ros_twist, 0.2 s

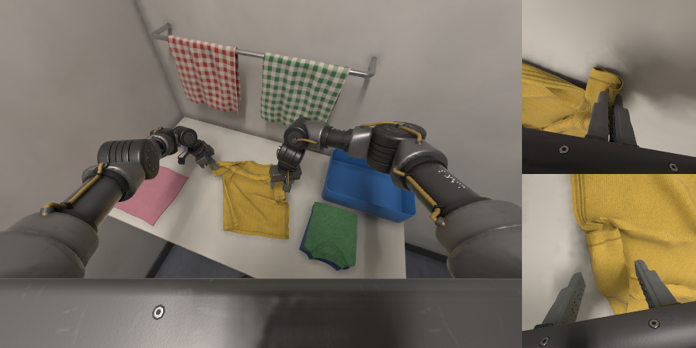R 529 -81 73, 4 8 -100, -16 98 7, 62. L 648 209 41, 0 -40 -92, 96 25 -11, 4. Base. Head 0 56. Camera 122 0 758, 56 0 -83, 0 -100 0

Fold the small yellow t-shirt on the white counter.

right_twist: {linear: {x: 0.032, y: 0.002, z: -0.083}, angular: {x: -0.08, y: 0.00, z: 0.01}}
right_gripper: {position: 0.062}
left_twist: {linear: {x: 0.000, y: 0.000, z: 0.000}, angular: {x: 0.00, y: 0.00, z: 0.00}}
left_gripper: {position: 0.003}
cmd_vel: {linear: {x: 0.000, y: 0.000}, angular: {z: 0.00}}
head: {pan: 0.00, tilt: 0.00}
